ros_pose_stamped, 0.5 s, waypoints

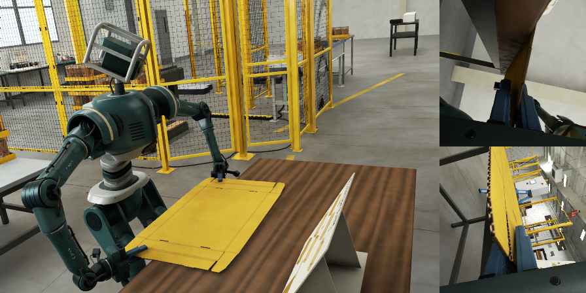R 263 -298 -1, 42 91 0, 1 -1 100, 10. L 273 307 -2, 42 -91 0, 0 0 100, 8. Base. Camera 1063 -1251 730, -42 85 -30, 90 42 -9
right_pose: {position: {x: 0.2631, y: -0.2984, z: -0.0008}, orientation: {x: 0.158, y: 0.689, z: 0.692, w: 0.148}}
right_gripper: {position: 0.0097}
left_pose: {position: {x: 0.2728, y: 0.3066, z: -0.0019}, orientation: {x: 0.690, y: 0.153, z: 0.154, w: 0.690}}
left_gripper: {position: 0.0083}
base: {forward: 0.0000, left: 0.0000, turn_left: 0.000}

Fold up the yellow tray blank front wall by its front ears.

right_pose: {position: {x: 0.2676, y: -0.2963, z: 0.0342}, orientation: {x: 0.195, y: 0.697, z: 0.682, w: 0.110}}
right_gripper: {position: 0.0012}
left_pose: {position: {x: 0.2774, y: 0.3087, z: 0.0331}, orientation: {x: 0.698, y: 0.193, z: 0.115, w: 0.680}}
left_gripper: {position: 0.0003}
base: {forward: -0.0002, left: -0.0001, turn_left: 0.000}
